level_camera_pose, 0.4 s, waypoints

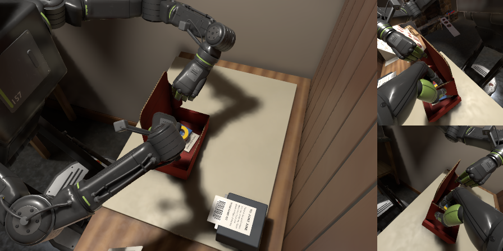R -124 720 470, -33 94 9, 18 -3 98, 0, tips 15 40 123, 18 54 124, 7 45 63, -10 43 56, -22 42 51. L -60 719 628, -31 94 15, 53 4 85, 0, tips 14 -34 123, 18 -48 125, 6 -45 63, -10 -43 56, -22 -42 50. Base. Camera 895, -3 81 58, 100 3 0
R469680367467594509518497598000t500500500i500500500m500500500r500500500l500500500 L485680407469594515553504585000t500500500i500500500m500500500r500500500l500500500 B500500500

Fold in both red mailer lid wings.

R468679364469594514541500591000t499495500i500504499r500499500l501500500 L487679411468594511532500595000t500503500i499499499m500501501l501501501
